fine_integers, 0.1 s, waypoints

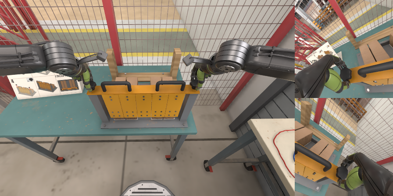R 503 -207 304, 1 -1 -100, 100 -5 1, 38, tips 14 20 124, 24 73 126, 6 73 126, -10 40 60, -21 40 54. L 494 243 303, 0 0 -100, -94 -34 0, 38, tips 14 -21 124, 24 -75 126, 6 -74 125, -10 -40 60, -21 -39 54. Base. Head 0 50. Camera 101 1 685, 64 0 -77, 0 -100 0
50326,-20654,30383,22687,21593,-20,3806,1365,2034,12428,2422,7335,12570,603,7345,12562,-954,3972,5969,-2083,3954,5363,49395,24343,30327,-25663,18045,-26,3836,1397,-2133,12401,2357,-7514,12553,594,-7424,12526,-973,-3991,5958,-2072,-3920,5387,0,0,0,1,8718

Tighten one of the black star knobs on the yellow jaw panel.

50388,-20466,30655,27723,14492,23,2368,1658,3935,12024,2292,6280,12373,600,6268,12242,-952,4069,5722,-2094,4054,5125,49464,24336,30391,-19705,24350,-117,2441,1788,-3938,12004,2290,-6552,12345,622,-6515,12245,-990,-4086,5707,-2088,-4023,5150,16,-38,2,92,8681
